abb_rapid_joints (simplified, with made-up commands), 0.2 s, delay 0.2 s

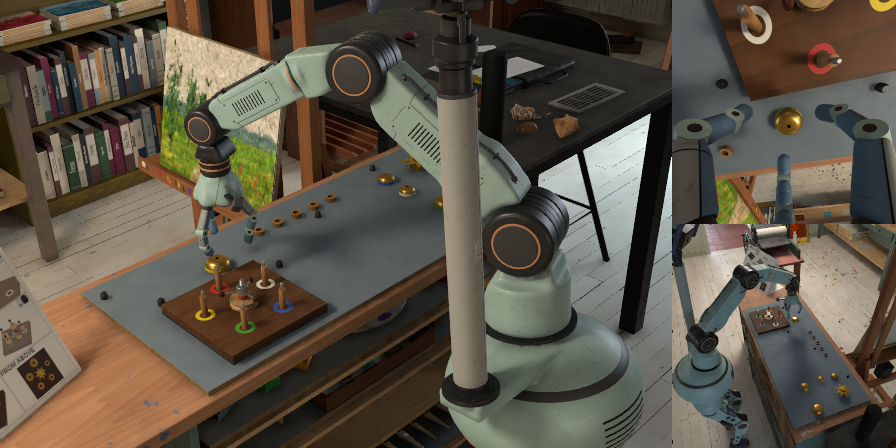R joints -21 39 76 -3 59 -26, 553 210 995, 0 -1 -100, 67 74 0, 80, tips 0 -48 147, 42 24 147, -41 24 147. Torso joints 302. Base. Camera -737 1057 1877, 65 -58 -49, -68 -73 -3
MoveAbsJ [-20.9,39.0,76.3,-3.1,59.2,-25.6], v10, fine, tool0;
g_MoveTo 79.9;
Set_thumb [0.0,-48.1,146.6];
Set_index [41.6,23.8,146.5];
Set_middle [-41.3,24.0,146.5];
Set_torso [302.2];
Set_base [0.0,0.0,0.0];

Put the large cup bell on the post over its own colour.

MoveAbsJ [-20.0,45.9,68.1,-3.2,60.0,-17.3], v200, fine, tool0;
g_MoveTo 80.0;
Set_thumb [0.0,-48.6,146.6];
Set_index [41.6,23.9,146.3];
Set_middle [-41.5,23.9,146.7];
